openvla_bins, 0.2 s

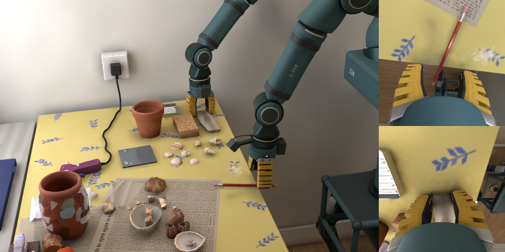R 40 -50 1843, 5 90 44, 96 -17 24, 36. L 184 130 1448, -5 88 47, -14 -47 87, 63. Camera 1580, -4 -88 -47

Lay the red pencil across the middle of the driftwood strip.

128 128 128 128 128 128 88 136 128 126 127 151 147 181
